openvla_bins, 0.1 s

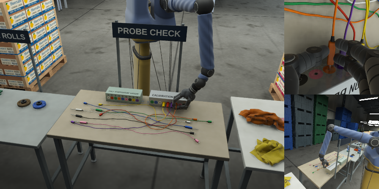R 259 90 1848, -54 65 53, -82 -53 -19, 7, tips 0 -15 176, 15 15 178, -15 14 178. Base. Camera 1123, 0 -84 -54

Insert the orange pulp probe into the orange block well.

128 127 130 128 128 128 0 128 128 128 128 128 128 128 128 128 128 128 128
